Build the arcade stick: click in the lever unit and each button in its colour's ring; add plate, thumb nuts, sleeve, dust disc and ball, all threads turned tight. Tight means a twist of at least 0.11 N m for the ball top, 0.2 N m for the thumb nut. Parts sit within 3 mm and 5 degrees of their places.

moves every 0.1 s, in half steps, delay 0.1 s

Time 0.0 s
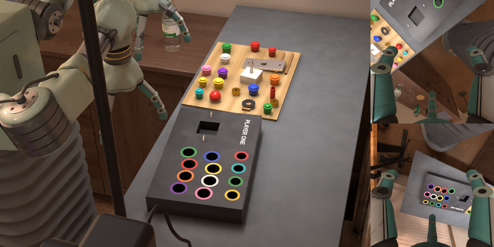C538 R460685498500600500544500590142t500418647i571541647m429541647e433637433 L473679570500600500456500410142t500582647i571459647m429459647e445610634

R496498499 L496498499
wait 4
L498496499
hold
hold
hold
L496498499t500499500i499500500m501500500
L496502499t500491500i492505500m508505500
L496508499t500488500i490506500m510506500
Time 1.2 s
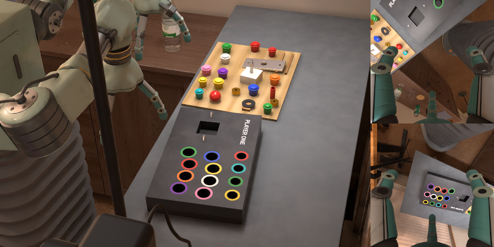C538 R460685498500600500544500590142t500418647i571541647m429541647e433637433 L473679570500600500456500410142t500581647i570459647m430459647e445610633

Lt500489500i490506500m510506500
Lt500492500i491505500m509505500
Lt500494500i490506500m510506500
Lt500495500i490506500m510506500
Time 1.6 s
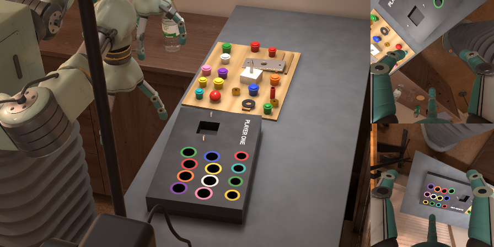C538 R460685498500600500544500590142t500418647i571541647m429541647e433637433 L473680570500600500456500410117t500567647i557467647m443467647e445610634

Lt500495500i490505500m510505500
Lt500493500i490506500m510506500
Lt500492500i490506500m510506500
Lt500492499i490506498m510506498
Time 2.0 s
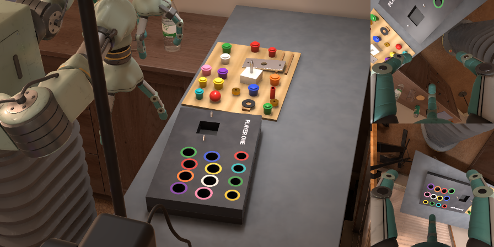C538 R460685498500600500544500590142t500418647i571541647m429541647e433637433 L473680570500600500456500410094t500560647i545474647m455474647e445610634

L494496498t500492500i490506494m510506494
Lt500491500i490506490m510506490
Lt500491500i489506488m511506488
L496496499t500489494i496502494m504502494
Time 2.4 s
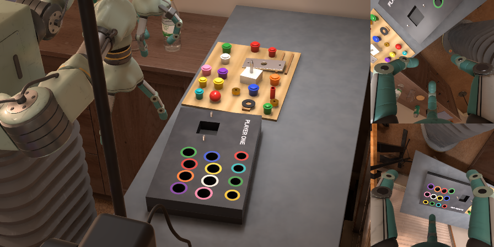C538 R460685498500600500544500590142t500418647i571541647m429541647e433637433 L473680570500600500456500410066t500549647i532482639m468482639e445610634

Lt500488490i497502495m503502495
Lt500488488i498501498m502501498
Lt500489493i497502498m503502498
Lt500487498i487508492m513508492
